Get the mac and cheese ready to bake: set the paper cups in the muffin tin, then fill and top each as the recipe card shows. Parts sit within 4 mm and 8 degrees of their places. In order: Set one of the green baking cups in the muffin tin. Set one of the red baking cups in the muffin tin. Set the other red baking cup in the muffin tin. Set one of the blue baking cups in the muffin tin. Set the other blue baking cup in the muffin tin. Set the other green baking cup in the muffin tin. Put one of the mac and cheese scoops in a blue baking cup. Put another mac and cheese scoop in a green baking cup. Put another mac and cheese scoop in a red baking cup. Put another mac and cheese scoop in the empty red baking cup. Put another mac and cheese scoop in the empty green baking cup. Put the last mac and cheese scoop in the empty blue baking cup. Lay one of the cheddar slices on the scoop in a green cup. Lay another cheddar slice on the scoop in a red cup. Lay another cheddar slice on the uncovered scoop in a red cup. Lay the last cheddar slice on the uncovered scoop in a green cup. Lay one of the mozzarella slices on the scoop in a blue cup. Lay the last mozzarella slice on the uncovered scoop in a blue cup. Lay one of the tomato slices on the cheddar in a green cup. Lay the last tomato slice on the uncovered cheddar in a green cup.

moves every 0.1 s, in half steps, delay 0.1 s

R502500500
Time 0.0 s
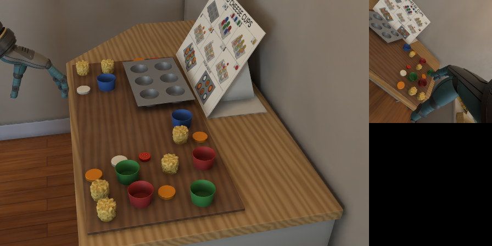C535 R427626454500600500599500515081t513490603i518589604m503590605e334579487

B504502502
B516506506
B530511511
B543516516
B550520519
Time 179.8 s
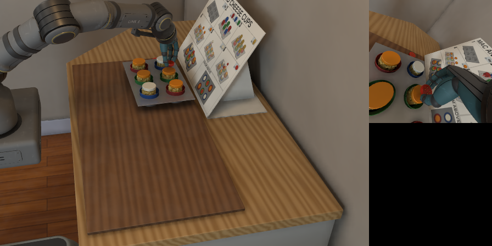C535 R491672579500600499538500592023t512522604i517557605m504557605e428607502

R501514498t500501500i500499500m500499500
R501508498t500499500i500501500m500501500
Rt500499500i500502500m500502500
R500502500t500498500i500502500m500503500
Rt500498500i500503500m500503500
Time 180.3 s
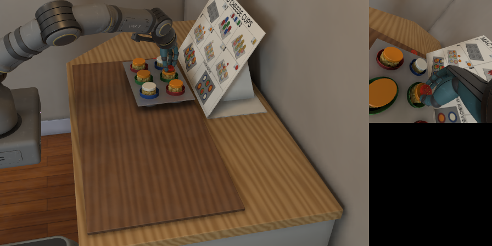C535 R491675579500600499538500592025t512521604i518558605m504558605e429608502

Rt500494500i500505500m500505500
Ri500505500m500505500
R501498498
hold
Rt500499500i500501500
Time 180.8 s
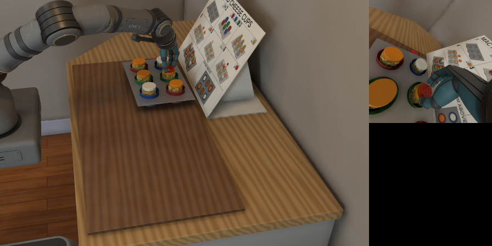C535 R491675579500600500538500592037t512515604i518564605m504565605e429608502

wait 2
R498482506502502501500
R495466517502506501500
R485462548500518500500
R478474577500530500500t501497500i500503500m500503500
R474486592500538500500t501496500
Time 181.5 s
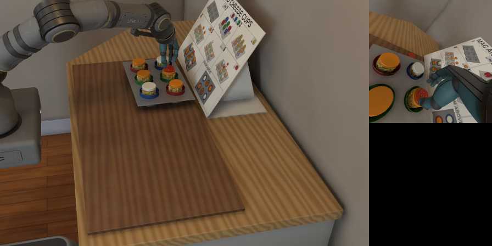C535 R490672581500600500541500591038t512514604i518565605m504565605e427606504

R474494590500542500500
R476496585500542500500t500498500
R476498583500542500500
R478504583501542498500
R476514585501542498500
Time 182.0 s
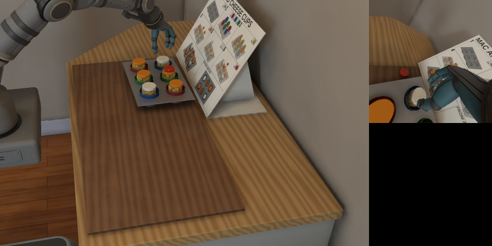C535 R484670602499600500568501574045t513511604i518568605m504568605e420601523

R478528577501538498500
R480540567501534498500
R488548546501524498500
R492548529501514498500
R497538512500506500500
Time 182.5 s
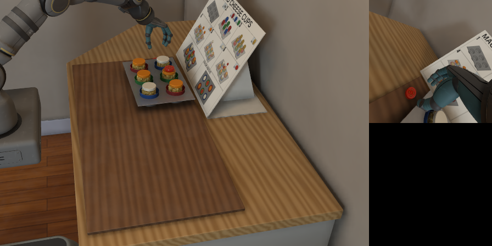C535 R480676618500600500585500553045t513510604i518568605m504568605e415606541

R499528504
R500516500
hold
hold
hold
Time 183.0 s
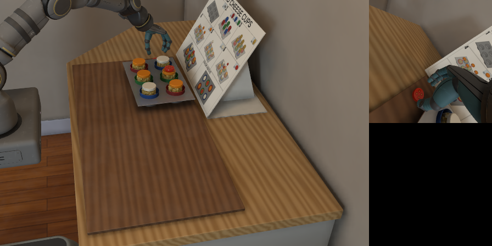C535 R479682620500600500586500550045t513510604i518568605m504568605e415609544

hold
hold
hold
R499498496
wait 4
R502516499
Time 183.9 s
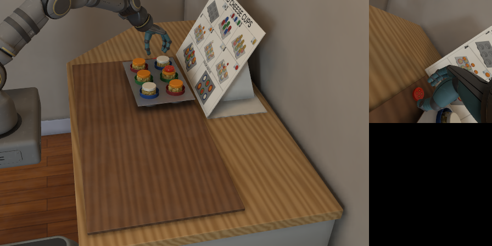C535 R479682620500600500586500550045t513510604i518568605m504568605e415609544

R503532497
R503540497e509518504
R501536496t500503500i500497500m500497500e507516504
R501524498t500509500i500492500m500492500e506510502
R501512498t500512500i500488500m500488500
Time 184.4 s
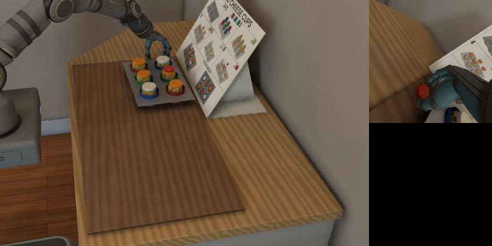C535 R479689620500600500586500550042t513512604i518566605m504566605e416612545

R501504498t500511500i500488500m500488500
Rt500505500i500495500m500495500
Rt500502499i500499499m500502499
Rm500503499
Rt500506499i500496499m500498500
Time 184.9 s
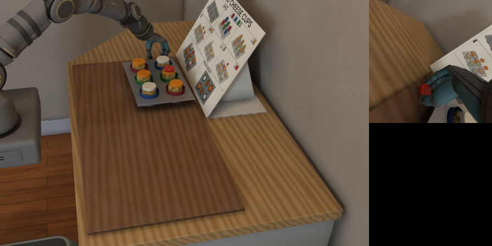C535 R479690620500600500586500550026t513519605i518558606m504557605e416612545

Rt500505499m500497500
hold
hold
R501478498
R499456496500498500500m500499500
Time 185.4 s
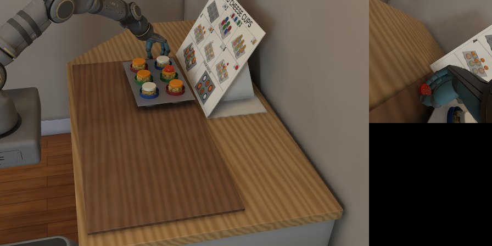C535 R479690620500600500586500550024t513521604i518557605m504556605e416612545

R498424483500494500500
R495406464500488500500
R490408435500482500500
R484424411500478500500
R481450392500478500500
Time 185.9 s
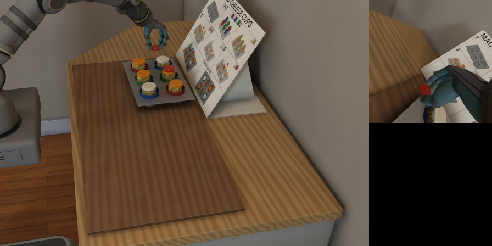C535 R478673613500600500582500557023t513521604i518557605m504556605e415603537

R480470381500478500500
R480488381499478502500
R480496387499480502500
R483502400499484502500
R486504413499488502500
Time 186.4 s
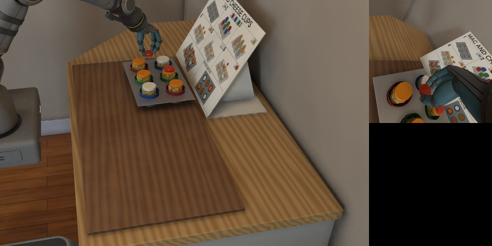C535 R474668588501600500572499569023t513521604i518557605m504556605e409589517

R489506431499492502500
R492506444
R494508461
R496508474t502504500
R498506485
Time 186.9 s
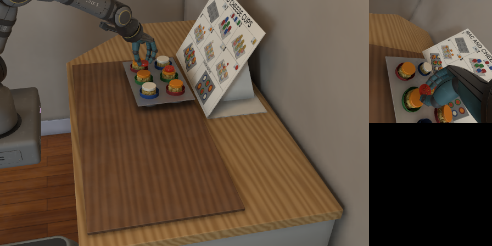C535 R472669576500600500569500573023t513521604i518557605m504556605e405586507

hold
hold
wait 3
R502500501
hold
Rt499503499
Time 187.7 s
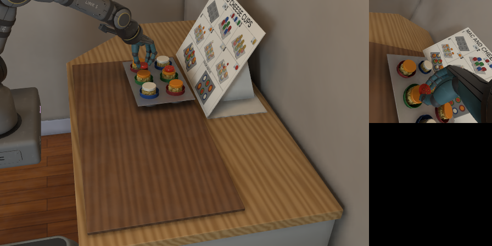C535 R471670574500600500569500573023t514521605i518557605m504556605e405586506

hold
hold
R502510501
R502520501
R502524499
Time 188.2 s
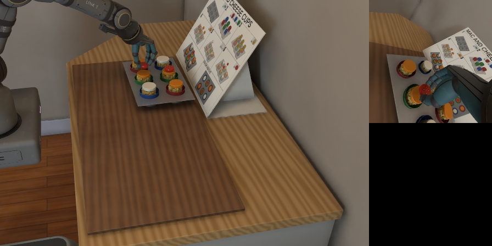C535 R471670574500600500569500573023t513521604i518557605m504556605e405586506

R502522499t501503500i500498500
R501516498t500501500i500499500
R501510498t500499500i500501500m500501500
Rt500499500i500501500m500502500
Rt500498500i500502500m500503500
